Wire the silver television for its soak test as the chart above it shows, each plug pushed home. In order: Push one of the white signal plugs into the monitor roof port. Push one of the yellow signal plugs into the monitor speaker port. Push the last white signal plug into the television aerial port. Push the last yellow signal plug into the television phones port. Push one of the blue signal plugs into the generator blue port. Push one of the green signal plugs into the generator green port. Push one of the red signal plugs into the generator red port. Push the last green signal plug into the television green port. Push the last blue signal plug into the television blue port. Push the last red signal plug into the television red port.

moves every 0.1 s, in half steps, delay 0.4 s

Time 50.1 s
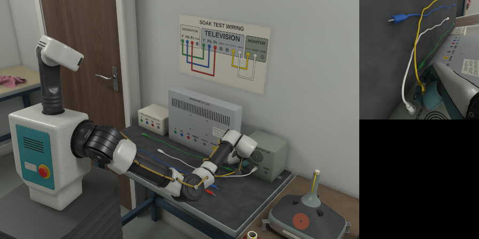C527 R572722572555575536424527559000t519537605i519557607m507545563r490544555l478542550e505688491

R498492502t501516491i503484489
R496496499t500505498i501495498
Rt500499500i500501500
R496494499502500498500t500496501i499503500
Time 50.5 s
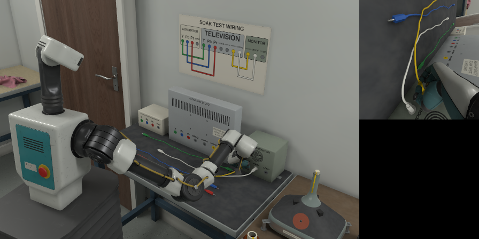C527 R572722572555575536424527559000t519537605i519557607m507545563r490544555l478542550e505688491

R498496498505498497500t500495500i499504499
R499498494508496494500
R499498494507498495500t500499500i500503500m500500501r500499501l500500501
R497496495t499500500m500499505r500498504l500498504
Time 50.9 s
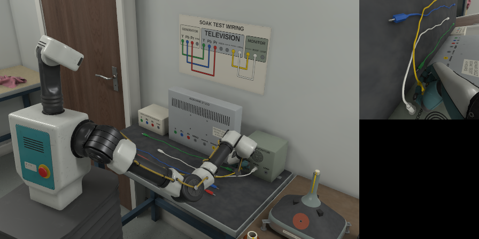C527 R571722572556574537424527560001t519536605i519558608m507545563r490544555l478542550e505688490

Rt499500501m500498507r500498507l501497504
Rt499499501m500498507r500499504l500499504
Rt499504501i500495500m500499507r500499507l501499506
Rr500499505
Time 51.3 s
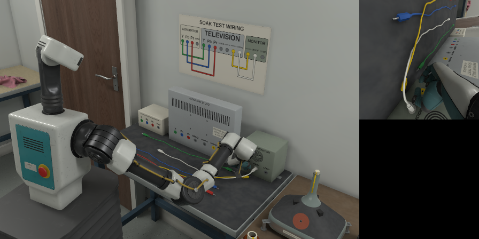C527 R572722572557571540424527560007t519532605i518562607m506545563r490543555l478542550e505688487

hold
Rt500502500i500495500
hold
Rt500501500i500495500
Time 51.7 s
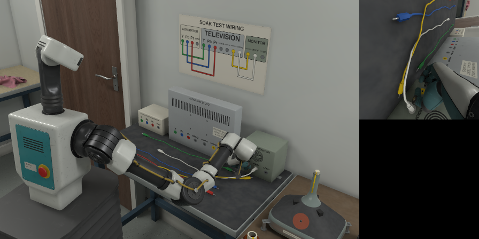C527 R572722572557571541424527560003t518533606i518560608m507543572r490541563l478539557e505688487

Rt500497500i500495500
Rt501504497i501495497m500500499r500500499l500500499
Rt500503500i500498500m500500501r500500501l500500501
Rr500500501
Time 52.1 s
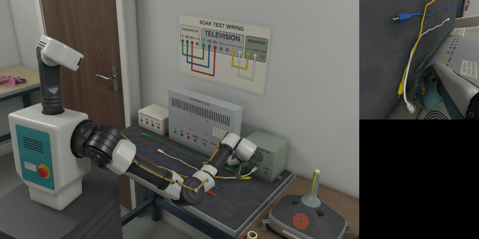C527 R572722571557571541424527560000t517537607i519555608m507543574r490540566l479539559e505688487

Rt500503501i500500501r500500501l500500501
Rt500504500
Rt501506497i501494497m500501499r500500499l501500499
Rt501509494i502490494m500500497r500500497l501500497
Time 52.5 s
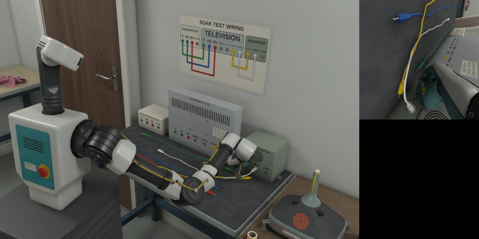C527 R572722571557571541424527560000t518538605i519551607m507543573r490540566l478539559e505688487

Rt501504497i501495497l502501497
Rt500501499i500498499m500500498l501500498
R494490499t500499499i500502499
R488480497t500495500i499508500m499500501r500500501l500500501
R484470490502504502500t500492501i499511500m499500502r500500502l500500502
R477464485502508509500t500493501
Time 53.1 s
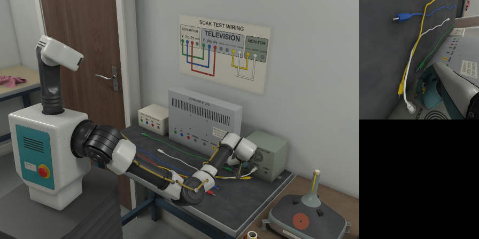C527 R572722571557571541424527560000t517540606i519550607m507543572r490540564l479539557e505688487

R472464477502516517500t500496500m500500502
R467470472503522521500l500500501
R459480474503528523500
R447486482503532521500
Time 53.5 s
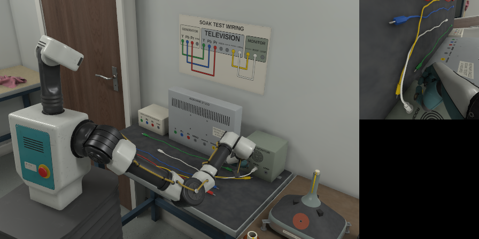C527 R570719570557572540425525561002t517534607i518559607m506543573r490540565l479539558e506688482

R435494490504534519500
R427500496504534517500
R427504498502536517500
R431506499502538517500
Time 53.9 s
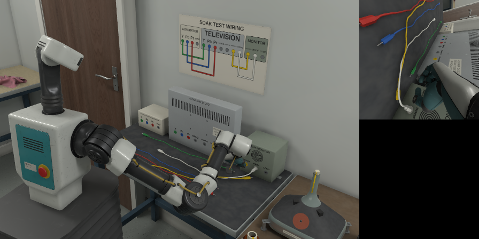C527 R562714565552579532434513574006t517532606i518562608m506543574r490540566l479539560e507685470

R439512499502538517500
R445516500503536515500
R451518501503536515500
R452518502503538515500
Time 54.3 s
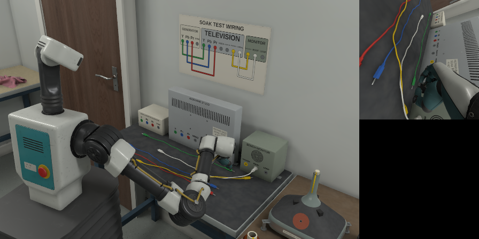C527 R548715564548585521454505588006t517532606i518562608m506543574r490540566l479539560e503690464

R455518500501536515500
R457518501501534515500
R465514500501528513500
R475508501500518508500
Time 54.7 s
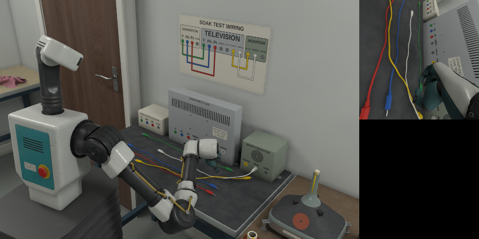C527 R537719563543590511479499598006t517532606i518562608m506543574r490540566l479539560e492701466

R487502501500508502500
R494498501500504500500
hold
R498496500
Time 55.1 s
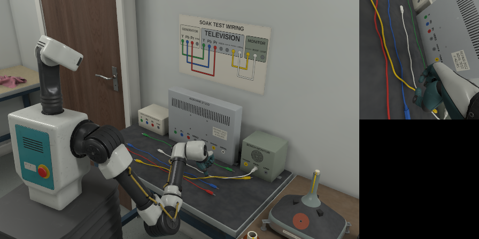C527 R529723563535594503501496600006t517532606i518562608m506543574r490540566l479539560e482708471

hold
hold
R500498502
hold
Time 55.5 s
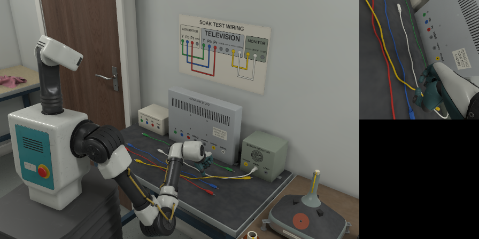C527 R528724563534594502504497600006t517532606i518562608m506543574r490540566l479539560e481709472

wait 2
R505508497500494500500
R512518494500490500500
R514526493500490500500
R510526494502494500500
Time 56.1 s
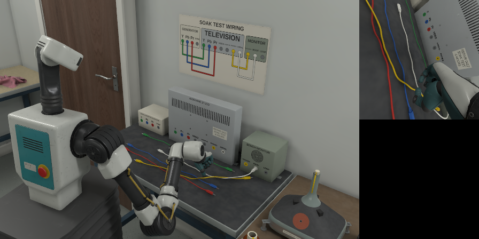C527 R528724563534594502504497600006t517532606i518562608m506543574r490540566l479539560e481709473

R503524497500496500500
R500516500
R498506502
hold
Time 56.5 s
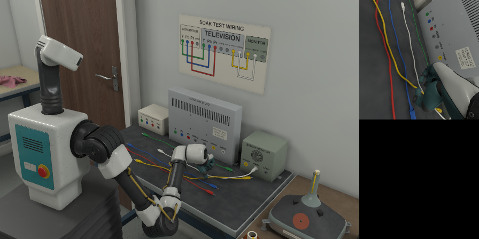C527 R530729563534594504498497600006t517532606i518562608m506543574r490540566l479539560e484707468

hold
Rt500505500i500495500
hold
hold
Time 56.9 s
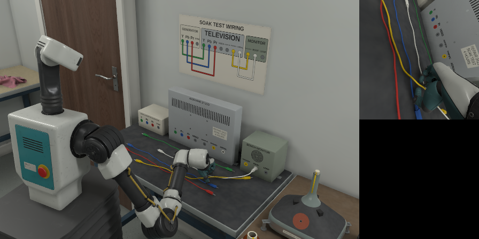C527 R531732563534594504497497600006t517532606i518562608m506543574r490540566l479539560e483708468

Ri501495500
Ri501495500
Rt500496500
Ri500495500
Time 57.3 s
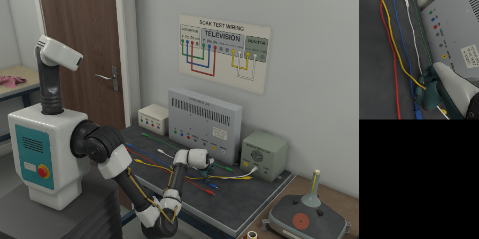C527 R531732563534594504497497600000t517536606i518558608m506543574r490540566l479539560e483708468

Ri500495500
hold
Ri501495499
hold
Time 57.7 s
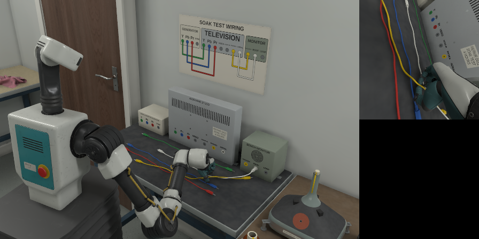C527 R531732563534594504497497600000t517535606i519555608m506543574r490540566l479539560e483708468

Rt502509496i502492495m500500499r500500499l500500499
Rt502519490i503485488m500500497r500500497l500500497
Rt503526484i505480482l501500497
Rt503524485i505480483m500500497r500500497
